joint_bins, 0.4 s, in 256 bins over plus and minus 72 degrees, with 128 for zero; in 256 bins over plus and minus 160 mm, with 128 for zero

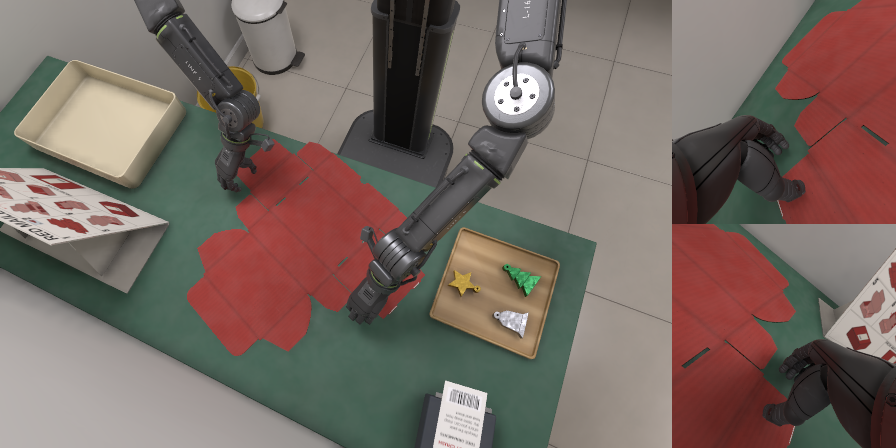R joints 79 41 -124 99 36 -56 109, 498 -216 31, -13 5 -99, 92 -36 -14, 44, tips 13 11 105, 18 68 105, 3 67 105, -10 68 102, -23 70 92. L joints 71 22 -106 47 89 -32 8, 652 172 39, -13 5 -99, -92 37 14, 44, tips 13 -11 105, 18 -68 105, 3 -68 105, -10 -68 102, -23 -69 92. Torso joints 814. Base. Camera 778 244 869, -29 -22 -93, -40 91 -9

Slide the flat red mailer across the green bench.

128 128 128 128 128 128 128 138 128 128 128 128 128 128 128 128 128 128 128 128 128 128 128 128 128 129 127 128 128 127 140 128 128 128 128 128 128 128 128 128 128 128 128 128 128 128 128 128 128 128
